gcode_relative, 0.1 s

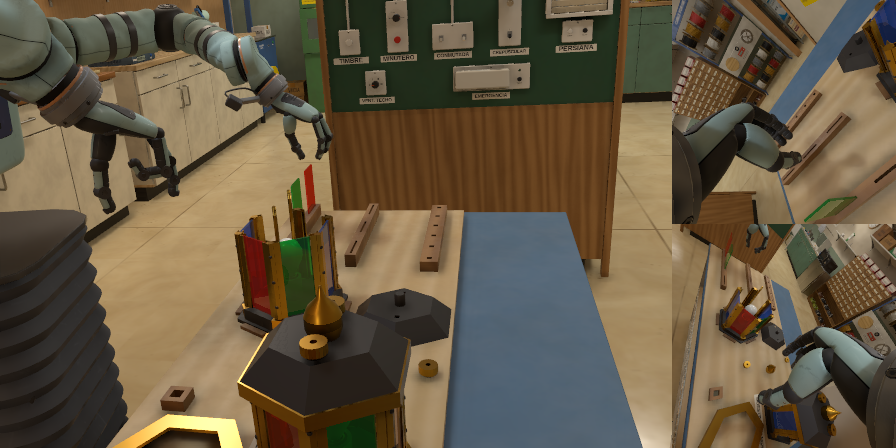R 409 -249 289, 0 0 -100, 80 60 0, 40, tips 13 3 104, 13 75 105, 5 37 62. L 550 230 202, 8 11 -99, -98 21 -5, 20, tips 13 -23 105, 17 -56 106, 4 -55 105. Base. Camera 665 -912 491, -6 93 -35, 100 4 -8

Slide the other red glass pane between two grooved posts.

T1 G91 G1 X0.0 Y0.0 Z0.0 A0.0 B0.0 C0.0 S40.4
T2 G91 G1 X-3.6 Y21.6 Z-5.4 A0.6 B0.0 C0.2 S20.2
